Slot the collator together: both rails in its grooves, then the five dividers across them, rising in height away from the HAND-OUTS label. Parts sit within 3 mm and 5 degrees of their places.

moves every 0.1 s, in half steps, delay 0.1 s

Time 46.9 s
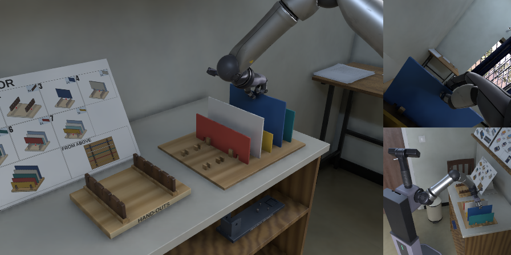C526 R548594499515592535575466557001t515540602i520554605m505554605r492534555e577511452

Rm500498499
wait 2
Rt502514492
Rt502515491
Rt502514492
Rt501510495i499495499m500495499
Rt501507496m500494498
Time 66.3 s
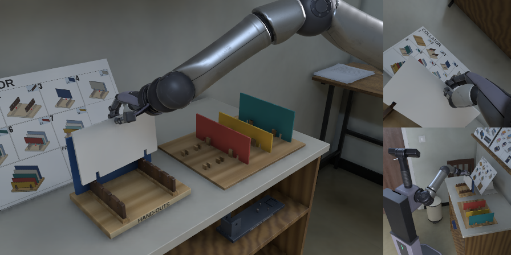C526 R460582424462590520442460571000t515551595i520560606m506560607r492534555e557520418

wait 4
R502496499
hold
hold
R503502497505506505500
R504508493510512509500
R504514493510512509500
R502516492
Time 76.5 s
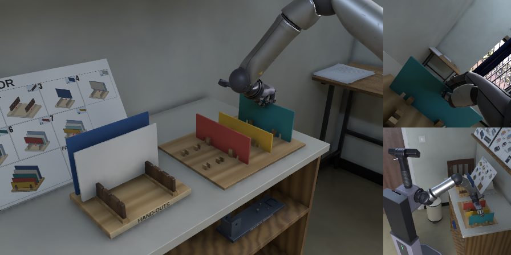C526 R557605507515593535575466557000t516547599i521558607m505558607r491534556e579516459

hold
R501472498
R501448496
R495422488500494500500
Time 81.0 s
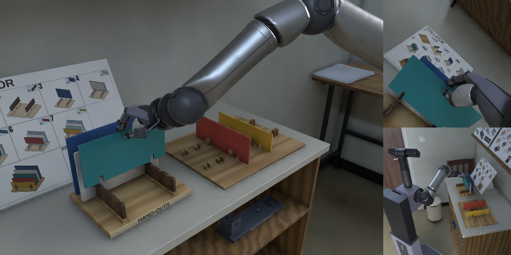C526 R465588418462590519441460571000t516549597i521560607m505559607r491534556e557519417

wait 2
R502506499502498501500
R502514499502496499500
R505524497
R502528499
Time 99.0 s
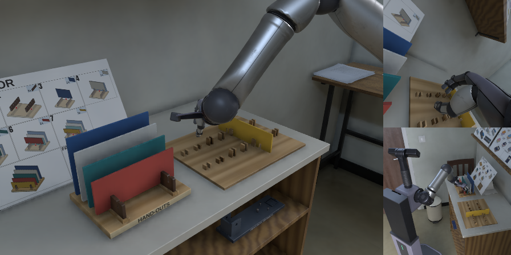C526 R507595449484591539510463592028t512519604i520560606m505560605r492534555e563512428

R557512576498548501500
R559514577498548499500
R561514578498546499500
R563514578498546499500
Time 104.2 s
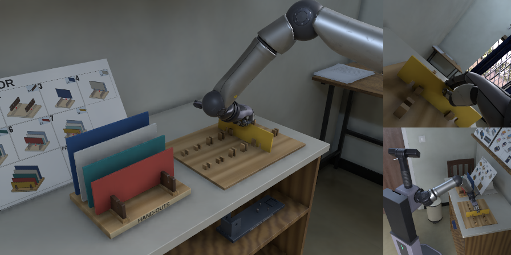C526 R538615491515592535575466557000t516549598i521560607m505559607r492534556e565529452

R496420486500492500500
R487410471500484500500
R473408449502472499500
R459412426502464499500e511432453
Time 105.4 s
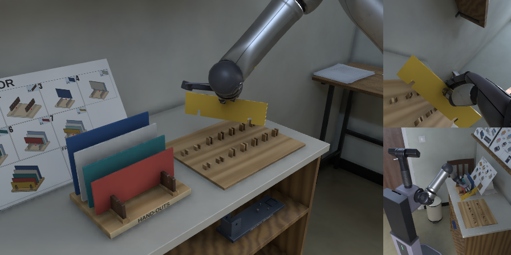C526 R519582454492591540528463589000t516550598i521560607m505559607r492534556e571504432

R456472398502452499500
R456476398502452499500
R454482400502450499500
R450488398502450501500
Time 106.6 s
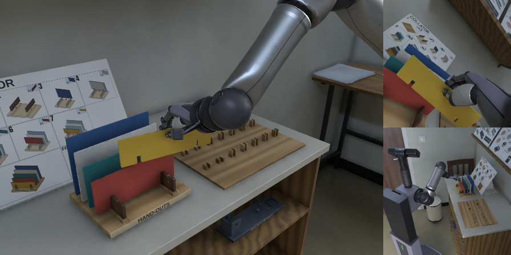C526 R487585410466590526455460580000t516550598i521560607m505559607r492534556e564508414

R441558479502472501500
R458554488501478502500
R475546493499486502500
R488536499499492502500
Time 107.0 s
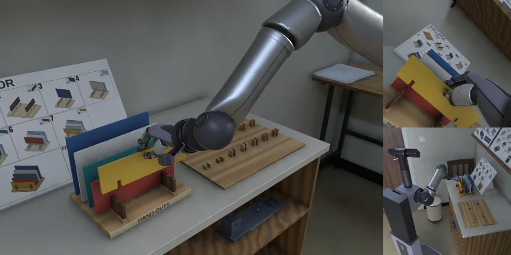C526 R477596406462590520443460571000t516550598i521560607m505559607r492534556e557519412

R496520499
hold
R502500499
hold
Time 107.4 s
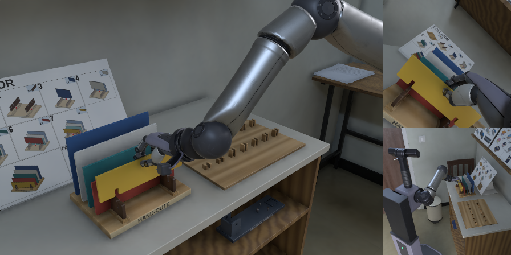C526 R476599406461590520442460571000t516550598i521560607m505559607r492534556e556521412

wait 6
R502498501
hold
hold
R504506499504498501500
R507514498505496504500
R507524498
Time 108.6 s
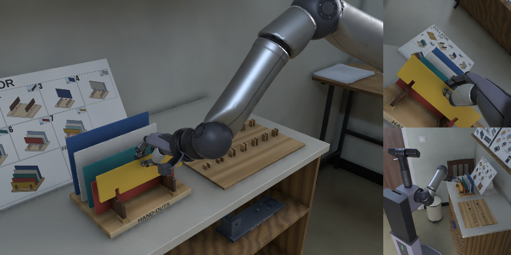C526 R477600407461590521441458569000t516550598i521560607m505559607r492534556e556521411

R507528498
R504528499
R502526499
R502524499
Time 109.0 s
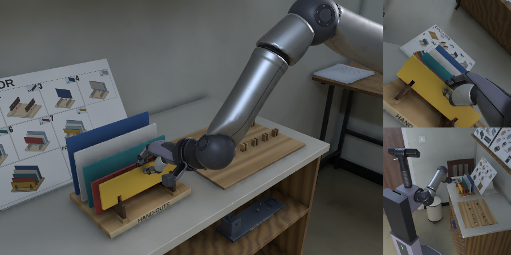C526 R477605407460589521441457569000t516550598i521560607m505559607r492534556e555524410

R501520498
R502516499
R502512499
R502506499
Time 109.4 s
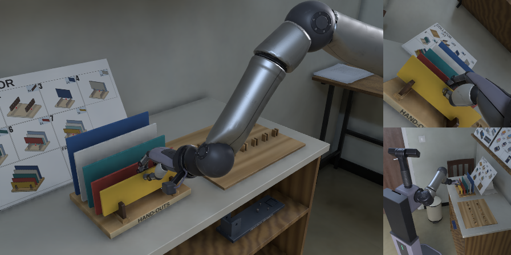C526 R477608407460589521441457569000t516550598i521560607m505559607r492534556e554526410

hold
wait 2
R502504499
R502510499
R502514501
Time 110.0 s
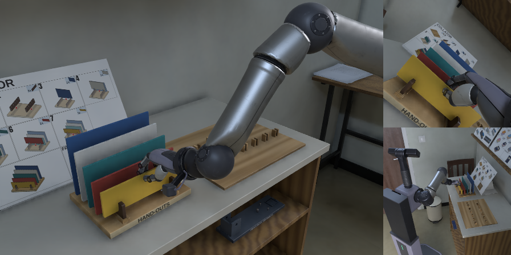C526 R477609406460589521441457569000t516550598i521560607m505559607r492534556e554527410

R500514500
R500510500
R501506498
R502502499
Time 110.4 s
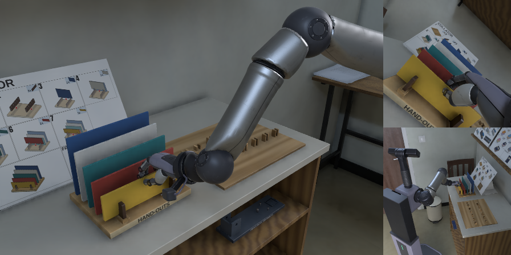C526 R477611407460589521441457569000t516550598i521560607m505559607r492534556e553529409

hold
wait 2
R501498498t499497501i499494499m500495498
Rt500499501i500498500m500498500
R501496498t500499500i500501500m500501500
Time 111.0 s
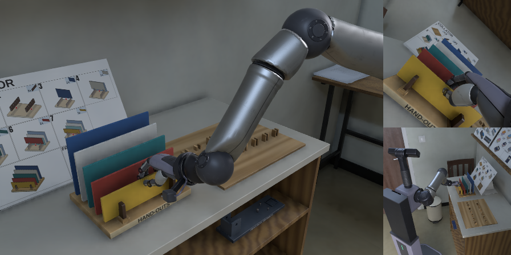C526 R477611407460589521441457569000t515548598i521560606m506559607r492534556e553529409

R501494498t500500499i500503500m500503500
R501482498t500499500i500504500m500504500
R501466498t500497500i500505500m500505500
R503448497t498481504i500504499m500505499
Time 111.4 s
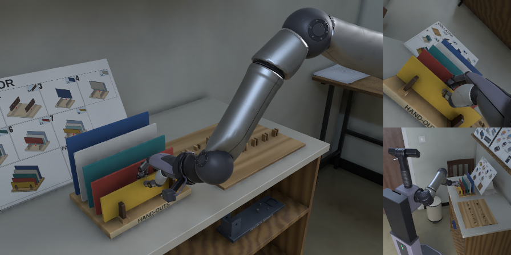C526 R477610406460589521441457569003t515547598i521563607m506563607r492534556e554527409

R507434496t498478505i499499499m500500499
R518424488t498479505i499495499m500496499
R533418480t499486503m500494499
R552418469i500496499
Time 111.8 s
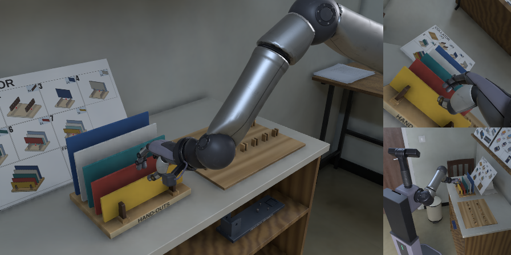C526 R478601406460589521441457569023t514528603i520564606m506564606r492534556e556521410

R565422460t499495501i500498500
R571432456
R568440457
R558450462
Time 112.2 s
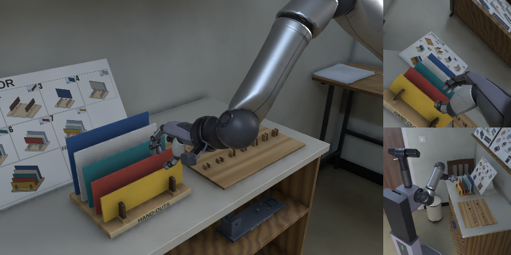C526 R488587399459589521441457569028t513520605i520560605m506560605r492534556e565507410

R550456470
R540466476
R530474482
R520484489
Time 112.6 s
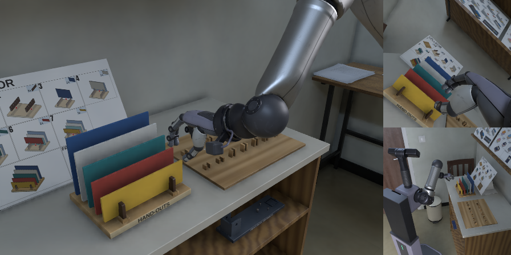C526 R497580394459589521441457569028t512519605i520560606m506560605r492534556e570502409

hold
R503496497
hold
hold
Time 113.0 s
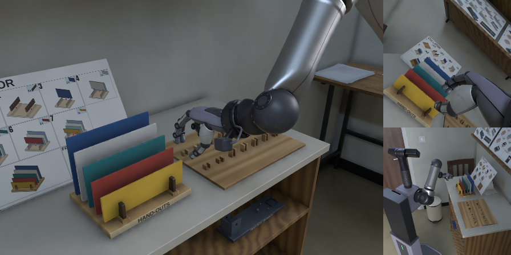C526 R498579393460589521441457569028t512519605i520560606m506560605r492534556e570501409

hold
hold
hold
hold
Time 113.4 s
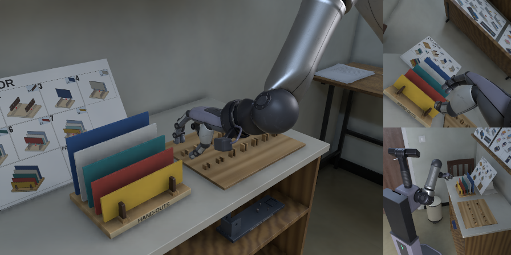C526 R498579393460589521441457569028t512519605i520560606m506560605r492534556e570501409

hold
hold
hold
hold
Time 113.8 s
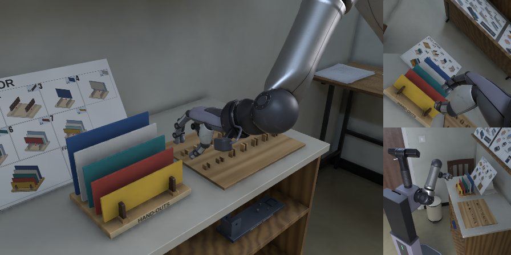C526 R498579393460589521441457569028t512519605i520560606m506560605r492534556e570501409

done
